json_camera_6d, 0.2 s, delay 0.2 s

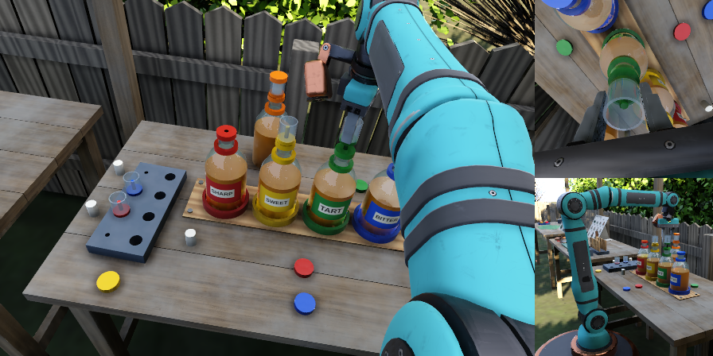R 171 -96 716, -9 72 69, -46 58 -67, 37. Camera 691, 9 -72 -69
{"arm": {"position": [0.171, -0.096, 0.716], "rotation": [0.883, 0.375, -0.282, -0.461, 0.583, -0.669], "gripper": 0.037}}

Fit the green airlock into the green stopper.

{"arm": {"position": [0.169, -0.075, 0.736], "rotation": [0.883, 0.375, -0.282, -0.461, 0.584, -0.668], "gripper": 0.029}}
